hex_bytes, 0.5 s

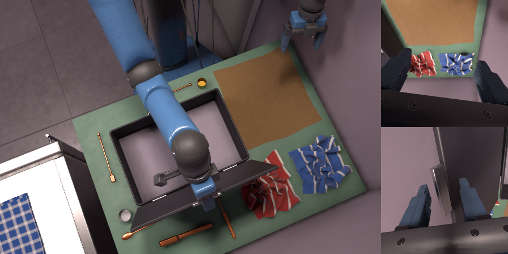R 39 923 30, 18 89 -42, -35 45 82, 44. L 347 1035 501, 4 94 -35, 100 0 10, 94. Base. Camera 1339, 0 97 22, 100 0 0

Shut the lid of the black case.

80380187E800800800880800800800800800800000800800800
